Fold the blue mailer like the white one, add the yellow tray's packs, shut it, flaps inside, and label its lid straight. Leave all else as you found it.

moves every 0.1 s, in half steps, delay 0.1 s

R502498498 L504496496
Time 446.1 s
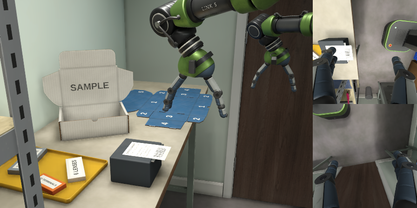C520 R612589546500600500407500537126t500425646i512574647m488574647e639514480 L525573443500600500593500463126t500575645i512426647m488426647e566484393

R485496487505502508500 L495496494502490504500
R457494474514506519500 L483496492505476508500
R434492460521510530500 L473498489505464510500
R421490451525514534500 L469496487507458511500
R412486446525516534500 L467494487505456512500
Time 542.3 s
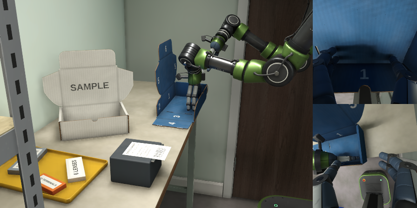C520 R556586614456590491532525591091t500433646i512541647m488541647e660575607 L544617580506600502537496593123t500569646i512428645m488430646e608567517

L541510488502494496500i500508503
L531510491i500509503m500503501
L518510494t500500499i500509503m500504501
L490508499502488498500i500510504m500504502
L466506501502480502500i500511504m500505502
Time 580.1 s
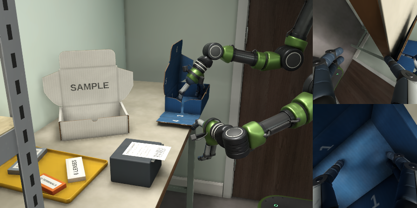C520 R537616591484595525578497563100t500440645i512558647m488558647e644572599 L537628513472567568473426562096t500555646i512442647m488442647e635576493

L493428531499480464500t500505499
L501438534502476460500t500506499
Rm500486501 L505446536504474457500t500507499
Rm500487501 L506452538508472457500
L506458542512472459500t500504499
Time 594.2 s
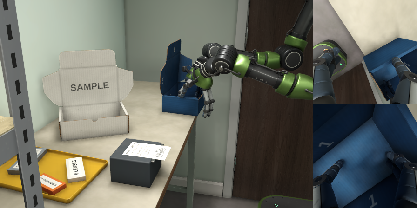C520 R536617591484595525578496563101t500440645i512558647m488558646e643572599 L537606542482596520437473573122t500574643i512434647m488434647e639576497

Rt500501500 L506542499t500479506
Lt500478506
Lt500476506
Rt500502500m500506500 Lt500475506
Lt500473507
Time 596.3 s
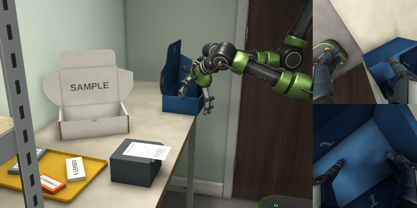C520 R536616591484595525578497563101t500441645i512558647m488559647e643572599 L537605543484597519436475573118t500570644i512434647m488434647e637576497

Rm500502500
Lt500495502
Lt500491504
Lt500488505
Lt500486506
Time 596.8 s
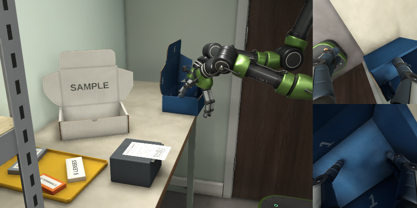C520 R536616591483595525578497563101t500440646i512558647m488558646e643572599 L537607543483597520437474573126t500578642i512434647m488434647e639576497

Lt500484506
L498520502t500482506
R509524507t500504500 L497502506t500481506
R507520507 L495478511491502491500t500480506
L495456507489508495500t500480505
L498444498488512499500t500483504
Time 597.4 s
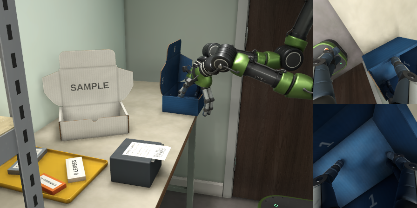C520 R536617591484596525578497563101t500440645i512558647m488559646e644572599 L536604544484597518437476574115t500566646i512434647m488434647e636576498

L500452496490512501500t500493501
Rm500501501 L500472498t500507498
Lt500512497
hold
Rt500504502m500501502
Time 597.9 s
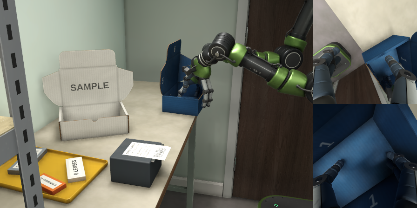C520 R536617591484596525578497563101t500441645i512558647m488559646e644572599 L536597543485598515441479578112t500563646i512434647m488434647e633576499

Lt500503499
L496494502500508504500t500492500i500508500m500508500
R509520507m500501501 L484486502501522510500t500488500i500512500m500512500
Rt500503500i500498500m500499500 L474478500503534514500t500488500i500512500m500512500
Rt500506500i500495500m500497500 L470474501504540516500t500489500i500512500m500512500
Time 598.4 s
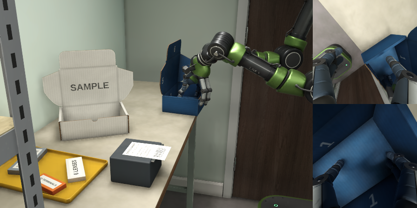C520 R536616591484596525578497563100t500441646i512557647m488558647e644572599 L534595543482597517451476584094t500556646i512444647m488445647e631575499

Rt500509501i500493501m500494501 L470472501504542516500t500489500i500512500m500512500
Rt500509501i500495501m500494501 L470472501502542518500t500489500i500512500m500512500
Rt500506501i500499501m500495501 L470472501502544518500t500494500i500505500m500505500
Rt500504501i500502500m500496501 L468472501502544518500t500494500i500505500m500505500
Rt500502501i500503500m500497501 L468472501504544516500t500497500
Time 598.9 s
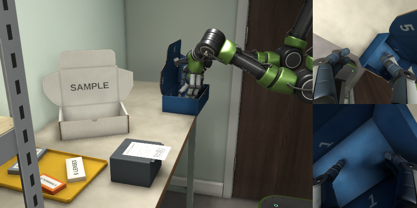C520 R536616591484596524578497563096t500442646i512552648m488558646e644572599 L527589543477594525484470594069t500544646i512457647m488457647e622574499

Rt500502500i500503499m500498501 L468472501504542516500t500495500i500505500m500505500
Rt500501500i500503499m500499501 L468472501504542516500t500486498i500512499m500512499
L468472501504542518500t500497500i500502500m500502500
Rt500501500i500502500 L468472501504544518500t500502500
L468474501504544518500
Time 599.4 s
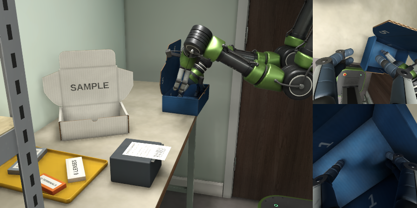C520 R536617591484596525578497563098t500442645i512556647m488557646e644572599 L520583543475590536518468593055t500536645i512464646m488464646e610570499

Rm500500501 L465476507506542518500
Rt500500501 L461480514510540517500
L458484520514540517500
L456488524516540517500
L454488526518540516500
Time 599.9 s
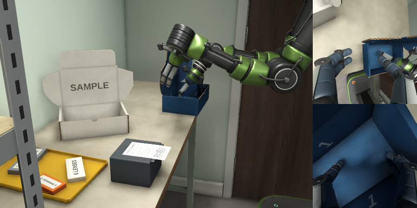C520 R536616591484596524578497563099t500442646i512557647m488557646e644572599 L511579546477583550550466580060t500539645i512462647m488462647e597564499

L455488528518538516500
L463492534513536511500
L480498542504530500500
L495504551495524492500
L505506556491516489500
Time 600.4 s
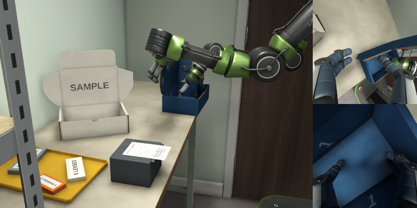C520 R536616591483596524578497563098t500442646i512557647m488557646e644572599 L504578554487578561570463562060t500539645i512462647m488462647e584555501

L510506545489500489500
L515502527491480491500
L517498510495462492500
L516498500497454494500
L516498498497452494500
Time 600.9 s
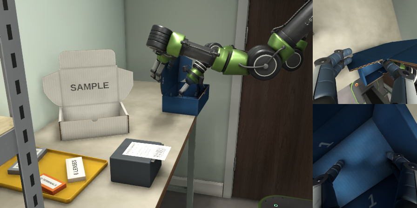C520 R536616591484596524578497563099t500442646i512557647m488557646e644572599 L507578559485582555557462573061t500539645i512462647m488461647e589558504

L518498500495452494500
L518498504493452493500
L521496508493452493500
L521496512495452490500m500502500
L523498514495452490500
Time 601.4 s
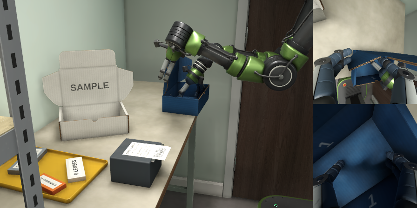C520 R536616591483596524578497563098t500442646i512557647m488557646e644572599 L510578560471586543526464589061t500539645i512462647m488460647e601566504

L526498522495454490500
L529498529495454492500m500503499
L530498539497462492500m500504499
L530498545499474494500
L527496548500490496500m500505499
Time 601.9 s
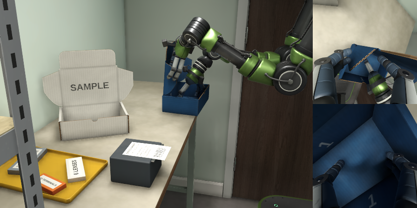C520 R536616591483596524578497563099t500442646i512557647m488557646e644572599 L516578565466589531496465594061t500539645i512462647m488460647e610570507

L523492548500502498500
L516490539500506498500
Lm500505500
L500498498500506500500
L489502469500512500500
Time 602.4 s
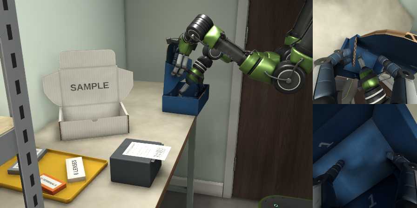C520 R536616591484596524578497563099t500442646i512557647m488557646e644572599 L519576572467589532497465594061t500539645i512461647m488462646e610569509

L479498444500518502500
L473488430500524500500
L473472428498528498500m500502500
L473458428495532494500m500501500
L467454431493528489500m500498500
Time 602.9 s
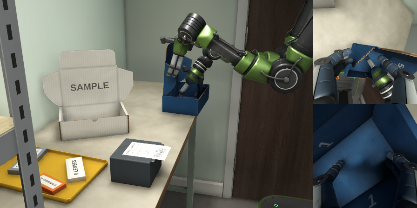C520 R536616591484596524578497563099t500442646i512557647m488557646e644572599 L514573558474589536514466593059t500539645i512461647m488465646e602566505

L458456434490524483500m500497500
L443466455488516475500
L430480487487510467500
L436492508487506469500
L461496514
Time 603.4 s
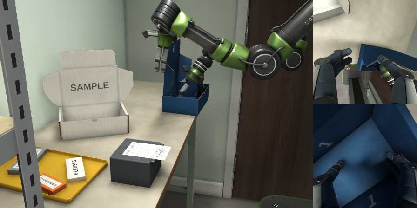C520 R536616591483596524578497563099t500442646i512557647m488557646e644572599 L502567550496595532519470593060t500539645i512461647m488462646e580552505

hold
hold
hold
L500500502
L500502504500498498500t500496500i500504500m500504500
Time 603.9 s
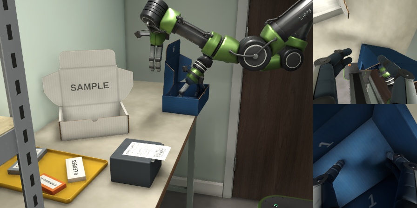C520 R536616591483596524578497563098t500442646i512557647m488557646e644572599 L501566551499595530519471594060t500539645i512461647m488462646e578549505

L503510510501488490500t500495500i500510500m500505500
L506518518502478480500t500495500i500505500
L508524521503470474500t500495500i500505500m500505500
L510526523503466470500t500495500i500504500m500505500
L512528525503464472500t500498500i500501500m500501500
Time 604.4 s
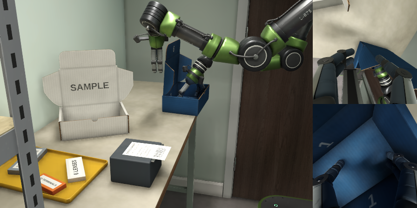C520 R536616591483596524578497563099t500442646i512557647m488557646e644572599 L502570554507594532500468595047t500533646i512469647m488469646e579550506

L515528527503462474500t500494499i500505499m500504500
L521528526502460480500t500498500i500502500m500502500
L525524528502458484500t500495499i500504499m500504499
L529522527501456488500t500500501i500500501m500501500
L531518527501456490500t500501500i500499500
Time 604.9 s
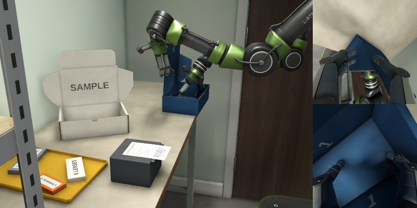C520 R536616591483596524578497563099t500442646i512557647m488557646e644572599 L506576559512592537466469589038t500528645i512473646m488472646e586556507

L529514529505460485500
L527512532512468481500t500501500
L522510540518482474500
L519508546519496470500
L515504551519510466500
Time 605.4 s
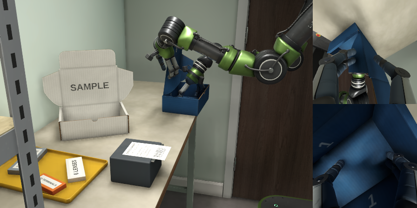C520 R536616591483596524578497563099t500442646i512557647m488557646e644572599 L512578567518587547444469577042t500530645i512471646m488470646e592560508

L513500549515518466500
L509500535510514477500
L504498520505508487500m500503500
hold
Li500502500
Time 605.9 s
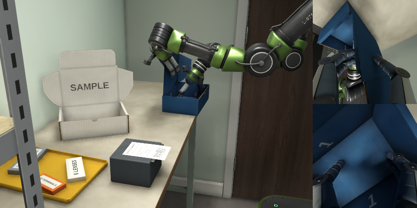C520 R536616591483596524578497563098t500442646i512557647m488557646e644572599 L514578573535579551446473580042t500530645i512470646m488471647e586555510

hold
Li500503500
L497500506502500498500t500492500i500501500m500501500
L491498515505502493500t500488500i500499500
L488496519505502491500t500497499i500504499m500504499
Lt500493497i500514497m500512497
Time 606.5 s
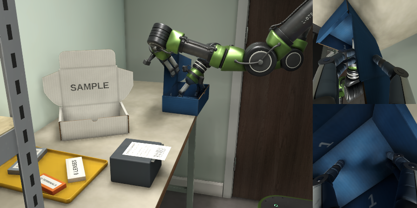C520 R536616591483596524578497563099t500442646i512557647m488557646e644572599 L513578574537577552446472580036t500523646i512468647m488471647e583553511

Lt500488494i500522494m500517495
Lt500488495i500514497m500511497
Lt500490496m500506499
Lt500493497i500505499m500503499
Lt500492497i500508498m500504499
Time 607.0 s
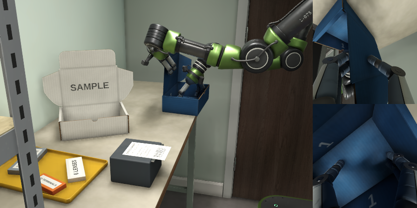C520 R536616591484596524578497563099t500442646i512557647m488557646e644572599 L512578576539576552446473580014t500514641i512479645m488486643e582552511

Lt500494498i500509497
Lt500489496i500516495m500509498
L500500498t500489497i500517495
Li500517495
Lt500488496i500518494m500506498
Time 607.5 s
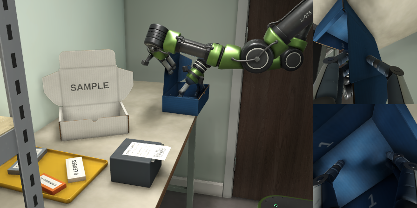C520 R536616591484596524578497563099t500442646i512557647m488557646e644572599 L512577575539576552446473580009t500511642i512480646m488491643e583552511

Lt500487495i500519494m500507498
Lm500508497
hold
L500500500500502502500t500490496i500515495m500506497
L501492490499506506500t500496499i500505499m500502500
L502486476495512515500t500501500i500499500m500499500
L497482468492518523500t500502500i500498500m500498500
L493482467489524529500t500503499i500497499m500496500
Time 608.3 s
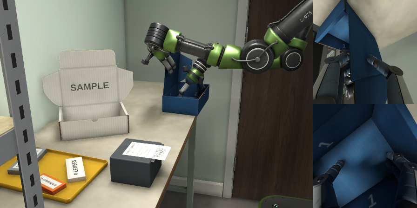C520 R536616591484596524578497563099t500442646i512557647m488557646e644572599 L512576573537578550450472582011t500513643i512479647m488491643e583553510

L489486471491530531500t500503499i500496499m500495500
L488488475493534533500t500515501i500488499m500481501
L486488475497534530500t500528502i500477499m500475502
R504518504500498500500 L483484473497532530500t500533502i500479500m500464501
R500504502504492504500 L481472466495520533500t500519501i500488500m500478501
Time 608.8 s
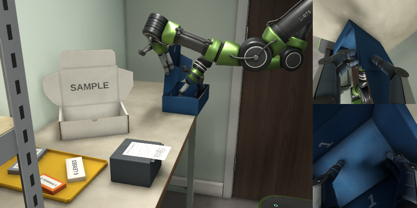C520 R536616591484596524578497563099t500442646i512557647m488557646e644572599 L509574566527588538477467592051t500534645i512462646m488470646e580550510

R496492498509486509500 L480458456491506535500t500506500m500490500
R487488495513478515500 L483450445485490536500
R481488492518472520500 L492450434483478532500m500502501
R479492490518468522500i500501500 L501454426479472528500
R479498488520466522500 L506462419476468524500
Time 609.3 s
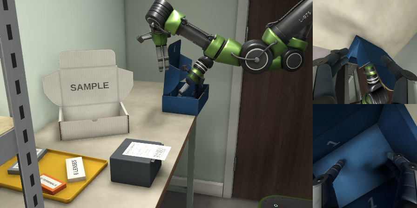C520 R533615591472591529569498573099t500442646i512557647m488558647e647573599 L505565555504595530483472594075t500546645i512455646m488454646e583554507

R475500488520466522500 L506470413476466518500
R473502491520468522500 L499478408477464514500
R469502493520468524500 L490494398480462506500
R463502495518468522500 L482506393484458500500
R452502501516470517500 L475516388487456495500
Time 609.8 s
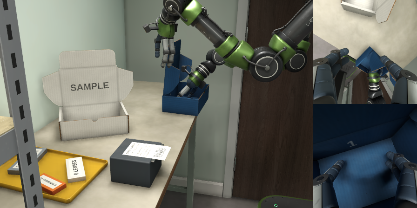C520 R526615588450580533549495587099t500442646i512558647m488557647e649573599 L504560534487598512461484591074t500546645i512455646m488455647e588558502

R440500508509476511500 L473518388491454493500
R433498512505480508500 L471518388491454493500
R439496512498486504500 L471518388491454493500
R478490498486496501500t500499500 L471518388491456493500
R522486478472506499500 L471520388491456493500
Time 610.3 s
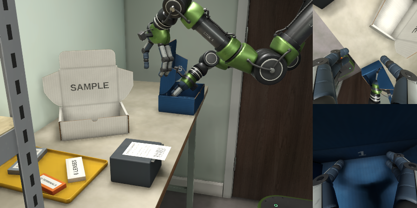C520 R513615590439575527535494593099t500442646i512558647m488557647e640570599 L497565509491600501432493573074t500546645i512455646m488455647e587557495

R550482459464512499500 L469520390491456493500
R553482447464514499500 L468522395491454493500
R532488437474510500500 L457534406495454494500
R507494429486506499500 L446548419500454496500
R486498421 L435558430504454498500
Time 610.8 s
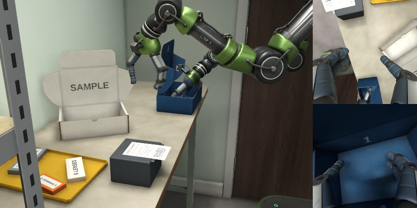C520 R521612579441580515542515590100t500441646i512558647m488557647e646573598 L489571487498600495411500546074t500546645i512455646m488455647e582553489

R478498414 L432562436506454497500
R477500408t500499499 L432562438506454497500
R477498404 L438556442506458497500
R477498404t500498499 L458538460504470500500
R477498406 L480518482
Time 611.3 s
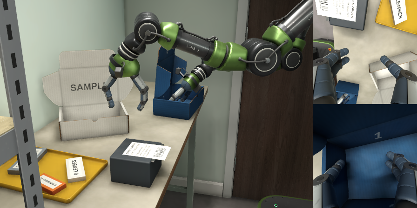C520 R516612560442580514543515589099t500442646i512558647m488557647e638569592 L475584472502600499401502514074t500546645i512455646m488455647e574545484

R477498408 L496504496
R477498408
R477498406
R477498406
R477496406
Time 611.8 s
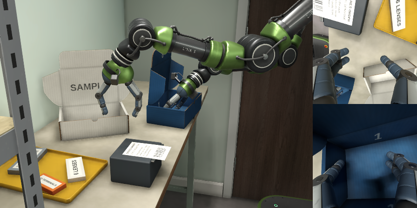C520 R510612540442580514543515589099t500442646i512558647m488557647e628563582 L473585471502600500400502510074t500546645i512455646m488455647e574545484

R477496406 L502498502
R477496406
R479498412
R486498439
R497492472
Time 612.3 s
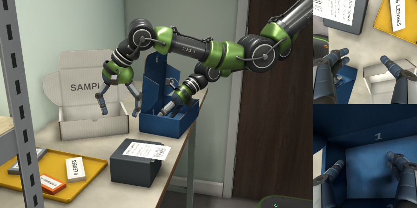C520 R505612519442580514543515589099t500442646i512558647m488557647e617551569 L473586471501600500400501510074t500546645i512455646m488455647e574545484

R513470511498502496500
R531442533499506490500
R543414534498514480500
R553398525499520472500
R561400530499522470500
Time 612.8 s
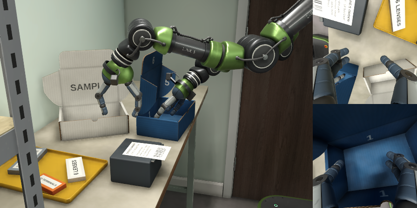C520 R509603522448584516548513587100t500441645i512558647m488557647e621555572 L473585471501600500400501510074t500546645i512455646m488455647e574545484

R571412545501522472500
R581436569500518478500
R589454588501512486500
R592466600501508492500
R594470604503508494500
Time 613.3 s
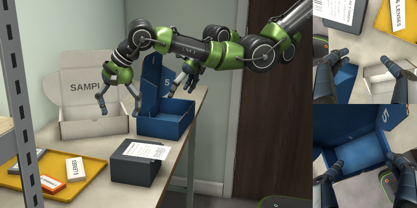C520 R525587534465591521560505580100t500441645i512558647m488557647e630563579 L473586471502600500401502510074t500546645i512455646m488455647e574545484

R594472604503508494500
R592474604501508492500
R590476604501506492500
R588478606501506492500
R585486610499504492500
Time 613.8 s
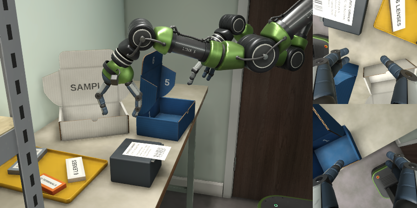C520 R545581556470593523564501577100t500441645i512558647m488557647e644571590 L473586471502600500401502510074t500546645i512455646m488455647e574545484

R581494615497502492500
R577498617497500490500
R577500617497500490500
R576500617497500490500
R577500617497500490500
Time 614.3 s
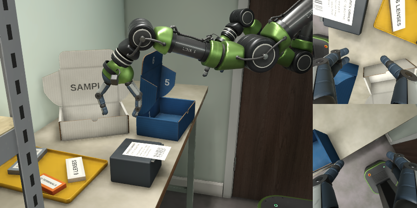C520 R562580580476595521564499576100t500441645i512558647m488557647e658575599 L473585471502600500401502510074t500546645i512455646m488455647e574545484

R576500617497498490500
R577500617497498490500
R575500615497500492500
R575498615497500492500
R575498615497500490500
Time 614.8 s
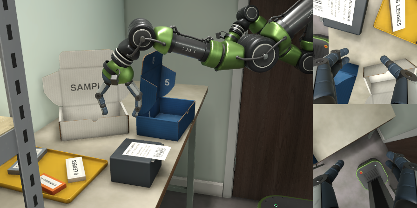C520 R578580606482597518564498577100t500441645i512558647m488557647e670576602 L473585471502600500401502510074t500546645i512455646m488455647e574545484

R573500610497500490500
R552500577
R528500542
hold
hold
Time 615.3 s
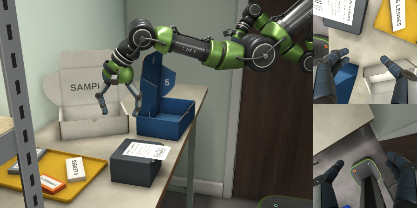C520 R589580623486598516563496577100t500441645i512558647m488557647e673576602 L473585471501600500400501510074t500546645i512455646m488455647e574545484

R500500500500500500500
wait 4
L504496502
hold
hold
hold
B502502500
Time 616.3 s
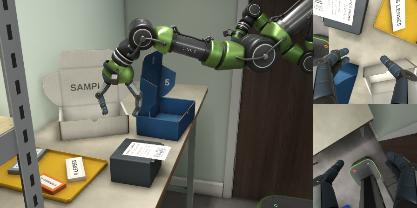C520 R589581623486598516563496577100t500441645i512558647m488557647e673576602 L473585471501600500400501510074t500546645i512455646m488455647e574545484

B509507499
B519515497
B529523496
B537529495
B543534494
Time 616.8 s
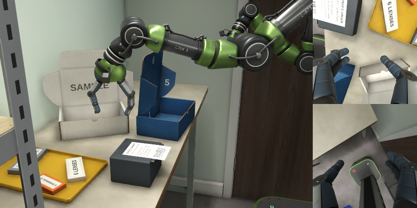C520 R580580619486598516564497577100t500441645i512558647m488557647e660576596 L462584469501600500401501511074t500546645i512455646m488455647e559544479

B548537493
B550539492
B550538492
B547537493
B543534494
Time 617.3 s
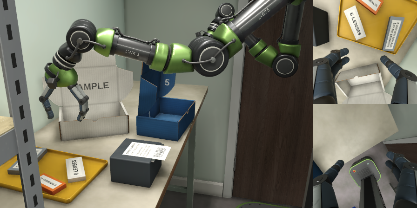C520 R550581609487598516566496575100t500441645i512558647m488557647e630576584 L428586462502600500401502514074t500546645i512455646m488455647e526545470

R506498501 B537529495
B530523496
B521516497
B511509498
hold
